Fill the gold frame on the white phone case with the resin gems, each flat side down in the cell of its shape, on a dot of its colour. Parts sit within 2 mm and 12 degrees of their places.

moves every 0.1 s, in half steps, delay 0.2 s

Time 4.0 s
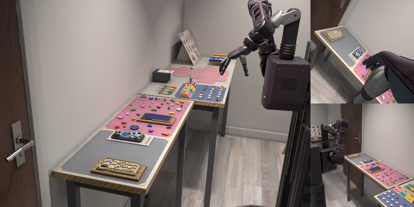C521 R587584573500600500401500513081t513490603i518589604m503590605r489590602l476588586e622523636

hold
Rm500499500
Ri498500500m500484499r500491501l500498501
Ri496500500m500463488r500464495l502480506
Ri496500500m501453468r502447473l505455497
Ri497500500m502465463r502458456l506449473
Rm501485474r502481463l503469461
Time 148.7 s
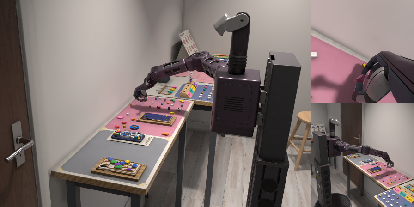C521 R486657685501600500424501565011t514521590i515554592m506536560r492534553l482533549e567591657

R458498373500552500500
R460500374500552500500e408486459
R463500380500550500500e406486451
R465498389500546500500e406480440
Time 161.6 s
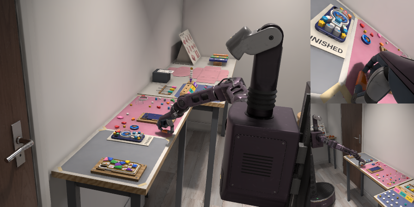C521 R520664606499600499421500561017t514518590i514557592m506536560r492534553l482533549e585595552

R431468409500494500500
R419486394500492500500
R416496389500490500500
R414498387498490500500
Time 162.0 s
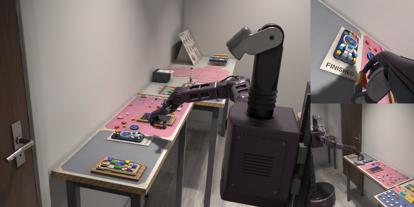C521 R506656589499600500418499557017t514518590i514557592m506536560r492534553l482533549e586594552

R416500387498492500500
R416500389500492500500
R418500390500492500500
R418500390498490500500
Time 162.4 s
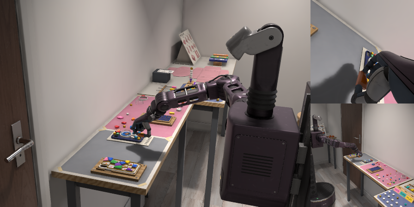C521 R489656566500600500414500552017t514518590i514557592m506536560r492534553l482533549e574594552

R418498392498490500500
R420500392500492500500
R421502395500492502500
R436514412500492502500e412490472
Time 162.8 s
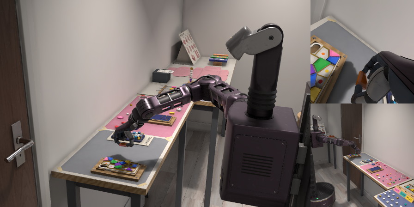C521 R471656543500600500411500546017t514518590i514557592m506536560r492534553l482533549e556594550

R452526433e428492471
R473530464500498500500
R491528484500498500500
R499514496
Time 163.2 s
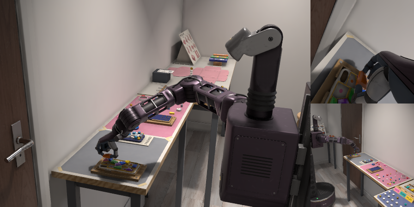C521 R460661529500600500410500543017t514518590i514557592m506536560r492534553l482533549e541594544

R501504496
hold
hold
R502498498
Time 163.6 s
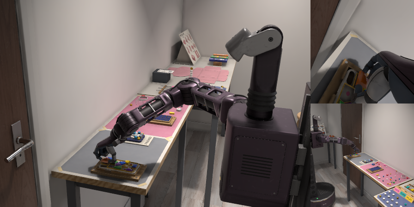C521 R460663528500600500409500542017t514518590i514557592m506536560r492534553l482533549e540595544

R502502500
R502506500
R502508500
R502506498
hold
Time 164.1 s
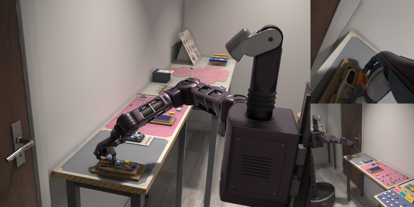C521 R460664529500600500409500542017t514518590i514557592m506536560r492534553l482533549e540596544

hold
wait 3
R502500500
hold
hold
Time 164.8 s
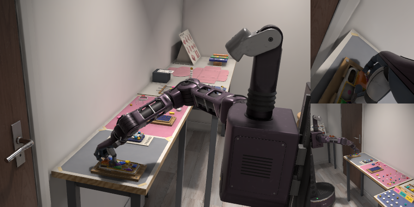C521 R461665529500600500409500542017t514518590i514557592m506536560r492534553l482533549e540596544

R502498498
hold
hold
hold
R501498496
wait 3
Ri500499499
Ri500499500
Rt500498500i500502500
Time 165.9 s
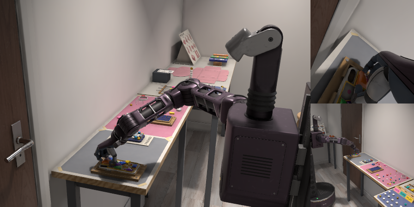C521 R461665529500600500409500542017t514518590i514557592m506536560r492534553l482533549e541596544

Rt500496500i500504500
hold
Rt500499500i500504500
Rt500502500m500500501r500500501l500500501
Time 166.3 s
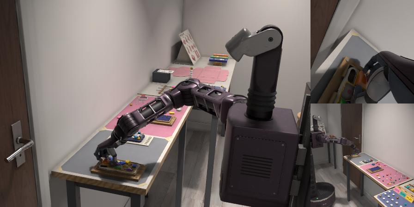C521 R461665529500600500409500542021t514515590i514560592m506536560r492534553l482533549e540596544

Rt500502500
hold
Rm500500501r500500501
hold
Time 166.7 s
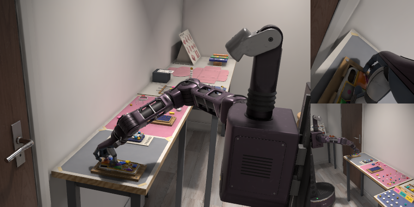C521 R461665529500600500409500542021t514516590i514563592m506536562r492534555l482533550e540596544

R500496498t500504500i500496499
R500482498t500501500i500498499
R506466501t500503500i500496500
R522458515500504500500t500501500i500499500
R539458530500512500500t500502500i500498500
R564474549500520500500t501500500
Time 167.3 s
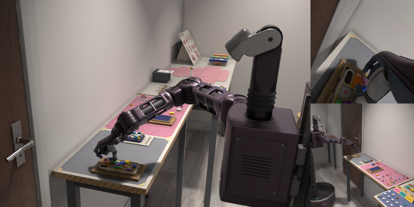C521 R462660530499600500410500543016t514519590i514559591m506536562r492534555l482533550e543594546

R583490565500526500500i500500501
R595498576500528498500t500501500i500499500e591498524
R598500579500530498500t500501500i500499500
R598500579500530500500i500500499
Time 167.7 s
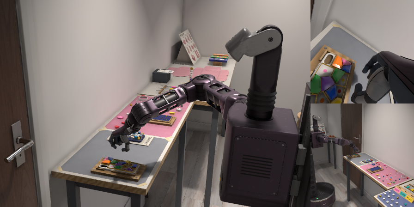C521 R478656543500600500419500558015t514519590i514559592m506536562r492534555l482533550e560593551

R598500579502532500500
R598498581502532498500i500501500
R598498581500530498500
R597500578500530500500e586512489
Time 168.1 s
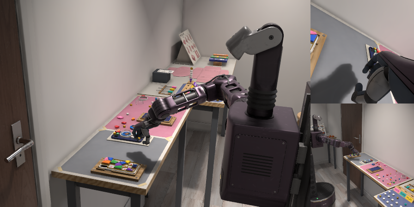C521 R496656558499600500432499573015t514520590i514559591m506536562r492534555l482533550e575594552

R597500578500530500500e578512485
R591498573500530498500e569510481
R580498567500526498500e555508482
R558500548500518500500
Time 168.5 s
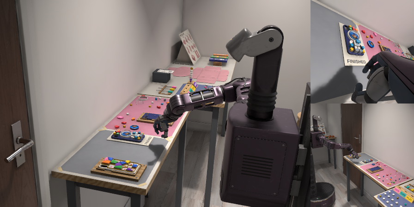C521 R519656577500600500452500587015t514520590i514559591m506536562r492534555l482533550e597596549

R535500529500512500500
R518500514
hold
hold
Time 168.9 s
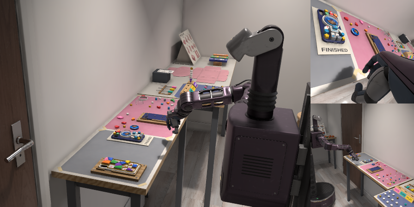C521 R528656585500600500460500592015t514520590i514559591m506536562r492534555l482533550e602597547

hold
hold
hold
R496500497
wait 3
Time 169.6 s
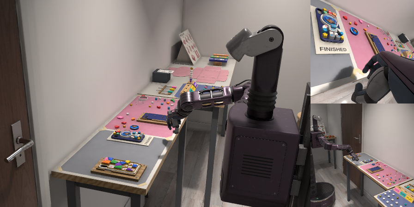C521 R528657585500600500460500592015t514520590i514559591m506536562r492534555l482533550e602597548

B500498501
B500493505
B499486510
B498479516
B498472521
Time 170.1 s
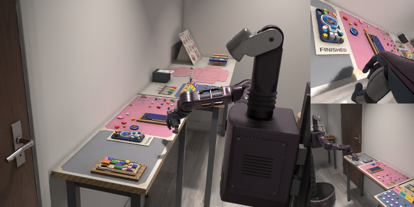C521 R527656586500600500459500591015t514520590i514559591m506536562r492534555l482533550e601597551

B498465525
B498459529
B498454533
B498450536
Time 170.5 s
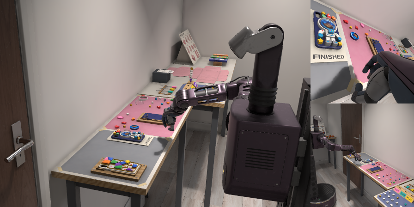C521 R521656595500600500453500588015t514520590i514559591m506536562r492534555l482533550e597597566

B497448539
B497445541
B498443542
B498441543
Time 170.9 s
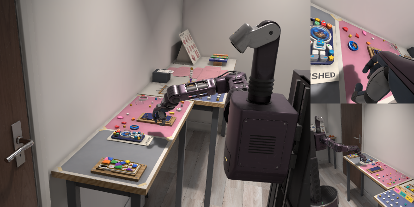C521 R509657608500600500443500582015t514520590i514559591m506536562r492534555l482533550e588597589

B498441543
B498443542
B498446540
B497448539
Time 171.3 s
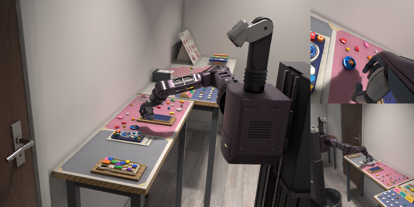C521 R494657622500600500433500574015t514520590i514559591m506536562r492534555l482533550e574597613

B497451536
B498456532
B498461528
B498467524
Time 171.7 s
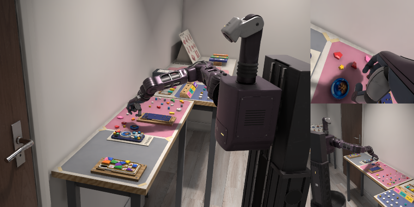C521 R479657632500600500425500566015t514520590i514559591m506536562r492534555l482533550e561597632

B498474519
B499481514
B499487509
hold
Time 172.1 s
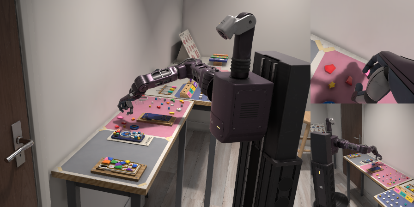C521 R470657638500600500421500561015t514520590i514559591m506536562r492534555l482533550e552597642

hold
hold
hold
hold
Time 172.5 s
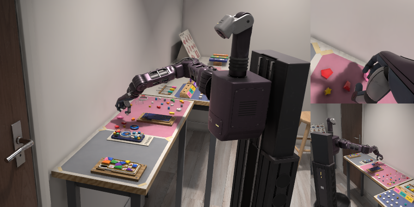C521 R469656638500600500420500560015t514520590i514559591m506536562r492534555l482533550e552597643

R500518500
R500534500
R500544498
R500544500
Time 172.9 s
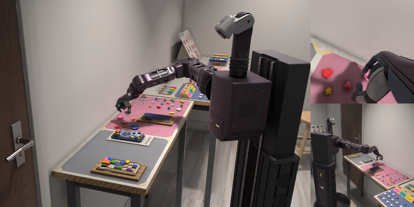C521 R469659639500600500420500560015t514520590i514559591m506536562r492534555l482533550e551597643

R502542500
R502538500
R502528498
R502520498
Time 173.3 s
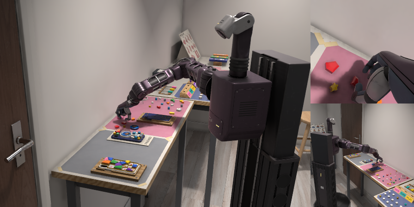C521 R469668639500600500420500560015t514520590i514559591m506536562r492534555l482533550e547597642

R500508498
hold
hold
Rt500505500i500495500
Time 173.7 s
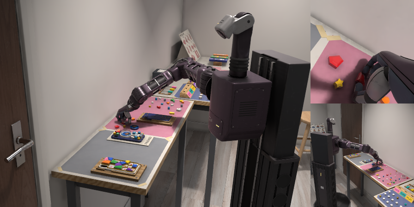C521 R469672639500600500420500560015t514520590i514559591m506536562r492534555l482533550e546597642

hold
hold
Ri500495500
hold
Rt500498500i500499500
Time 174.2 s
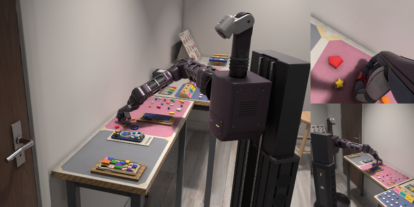C521 R469672639500600500420500560008t514525590i515554591m506536562r492534555l482533550e546597642

Rm500500499r500500499
Rt500500499i500499499l501500499
Rt500502499
Rm500500499
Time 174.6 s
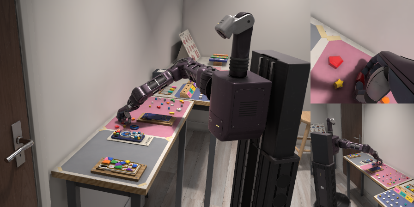C521 R469672639500600500420500560009t514523590i515553592m506536561r492534554l482533549e546597642

Rr499501499
R500496498i500498500
R500480498
R499460494500498500500
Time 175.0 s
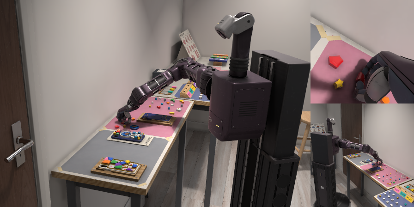C521 R469672639500600500420500560008t514524590i515553592m506536560r491534553l482533549e546597642

R501440484500486500500
R504432470500474500500
R504446452500456500500
R503468435500442500500
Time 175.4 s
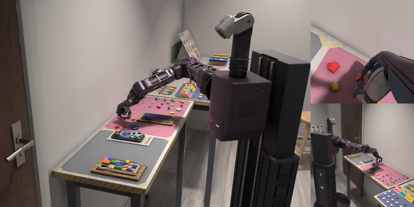C521 R469661636500600500415500552007t514524590i515552592m506536560r491534553l482533549e552596643

R504486427500436500500e514504501
R505496425500434500500e508504502
R507500426500432500500e498502500
R507500426500430500500
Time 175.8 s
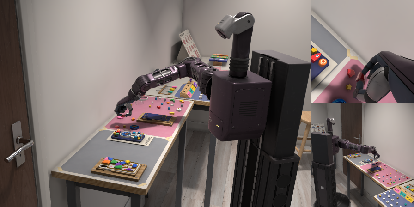C521 R470656622500600500401500511007t514524590i515552592m506536560r491534553l482533549e555597643

R505498424498430500500
R505500425498432500500
R505500425500432500500
R505500425500432500500
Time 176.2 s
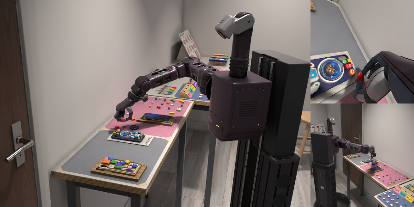C521 R471656607500600500408500462007t514524590i515552592m506536560r491534553l482533549e551596643

R505500425500430500500
R505500425500430500500
R505498424500432500500
R507500424500432500500
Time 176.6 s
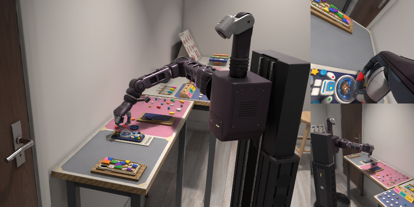C521 R472657592500600500437500422007t514524590i515552592m506536560r491534553l482533549e541595640

R507500424500432500500
R507500426500432500500e427496467
R507498426500432500500e426492461
R505498425500430500500
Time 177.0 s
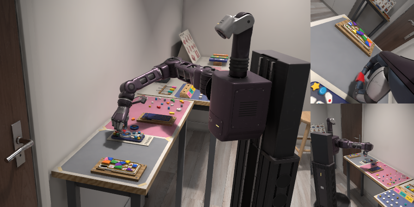C521 R473657576500600500482500402007t514524590i515552592m506536560r491534553l482533549e528595635

R506500428500432500500
R507500426500432500500
R507500426500432500500
R507498426500432500500e429500425
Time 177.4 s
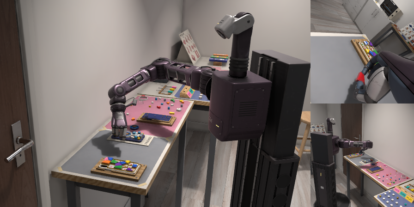C521 R474657561500600501531500405007t514524590i515552592m506536560r491534553l482533549e512595624

R507498426500432500500
R507498426500434500500
R507500426498434500500e442488405
R506502428500436500500
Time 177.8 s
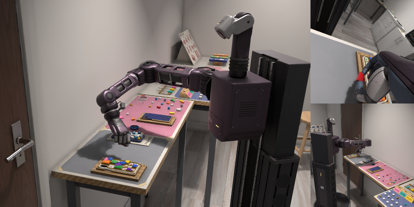C521 R475656545500600501573500431007t514524590i515552592m506536560r491534553l482533549e498595607

R506510440500444502500
R505522452500456502500
R503526474500474500500
R502524488500490500500
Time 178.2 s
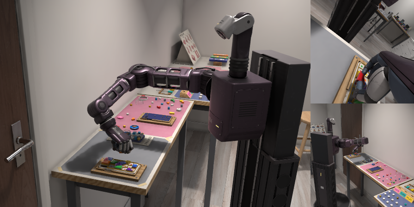C521 R476659532500600500594500466007t514524590i515552592m506536560r491534553l482533549e490595588

R503514496
R502506498500500502500
R502500498
hold
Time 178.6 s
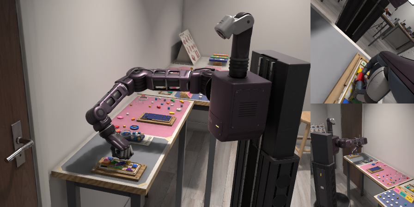C521 R476662531500600500596500471007t514524590i515552592m506536560r491534553l482533549e489597585

Re494454478
Re496456479
hold
hold
R502502500
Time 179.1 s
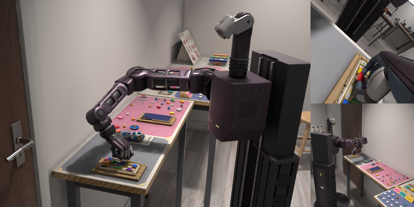C521 R476662531500600500596500471007t514524590i515552592m506536560r491534553l482533549e488591583

R502504500
R502506498
hold
hold
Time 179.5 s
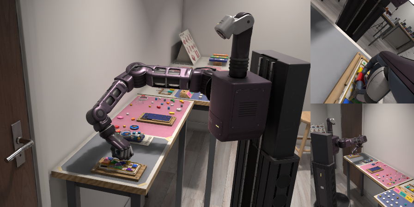C521 R476663531500600500596500470007t514524590i515552592m506536560r491534553l482533549e488592583

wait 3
R504500499
hold
R504498501
hold
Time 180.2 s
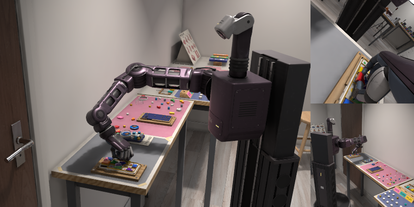C521 R477664531500600500596500471007t514524590i515552592m506536560r491534553l482533549e488592583

hold
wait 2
R501500496
hold
hold
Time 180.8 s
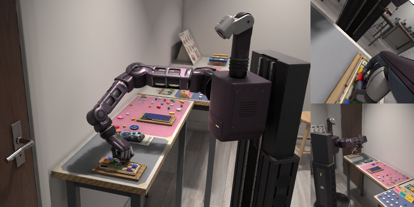C521 R477664531500600500596500470007t514524590i515552592m506536560r491534553l482533549e488592583

hold
Rt500500501i500499499
Rt500500501
Rt500499500i500501500
Rt500497500i500503500
